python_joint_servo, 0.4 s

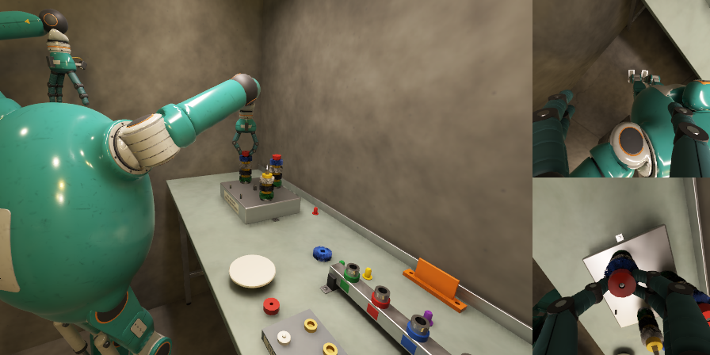R joints 116 47 -110 59 125 -81 89, 588 -216 216, 0 1 -100, 48 -88 -1, 27, tips 0 -23 145, 12 22 146, -12 21 146. L joints 35 137 20 119 -25 101 -45, 189 266 427, 0 0 -100, 0 -100 0, 126, tips 0 75 145, 12 -74 147, -12 -74 147. Torso joints 483. Base. Camera -442 -690 489, 89 32 -33, 35 -94 3
right.servo_j([2.026, 0.826, -1.928, 1.035, 2.176, -1.413, 1.545])
right.gripper.move(0.027)
right.move_thumb(0.000, -0.023, 0.145)
right.move_index(0.012, 0.022, 0.146)
right.move_middle(-0.012, 0.021, 0.146)
left.servo_j([0.604, 2.389, 0.352, 2.081, -0.438, 1.766, -0.791])
left.gripper.move(0.126)
left.move_thumb(0.000, 0.075, 0.145)
left.move_index(0.012, -0.074, 0.147)
left.move_middle(-0.012, -0.074, 0.147)
torso.move(0.483)
base.move(0.000, 0.000, 0.000)

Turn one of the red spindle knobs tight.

right.servo_j([2.104, 0.810, -2.073, 1.047, 2.289, -1.355, 2.346])
right.gripper.move(0.013)
right.move_thumb(0.000, -0.003, 0.137)
right.move_index(0.012, 0.007, 0.141)
right.move_middle(-0.012, 0.007, 0.141)
left.servo_j([0.621, 2.386, 0.352, 2.079, -0.435, 1.775, -0.784])
torso.move(0.481)
